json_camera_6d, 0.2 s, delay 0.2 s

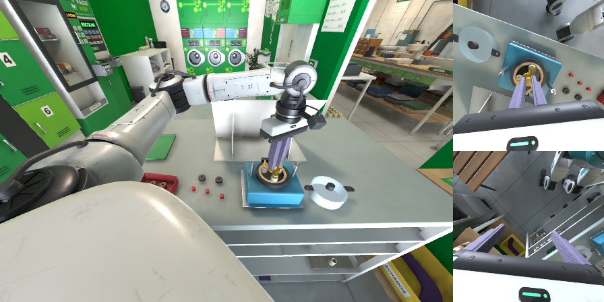R 466 216 28, 0 78 63, -67 -47 58, 128. L 156 43 490, 0 78 63, -89 29 -36, 16. Base. Head 48 39. Camera 1324, 0 -78 -63
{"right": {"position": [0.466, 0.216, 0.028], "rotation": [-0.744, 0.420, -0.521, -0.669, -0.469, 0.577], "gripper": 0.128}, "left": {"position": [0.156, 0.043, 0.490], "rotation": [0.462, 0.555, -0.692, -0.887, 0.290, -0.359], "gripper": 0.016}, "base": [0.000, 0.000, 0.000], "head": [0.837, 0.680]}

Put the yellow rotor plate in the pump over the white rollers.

{"right": {"position": [0.466, 0.216, 0.028], "rotation": [-0.744, 0.420, -0.521, -0.669, -0.469, 0.577], "gripper": 0.128}, "left": {"position": [0.156, 0.047, 0.493], "rotation": [0.462, 0.556, -0.691, -0.887, 0.290, -0.359], "gripper": 0.031}, "base": [0.000, 0.000, 0.000], "head": [0.836, 0.680]}
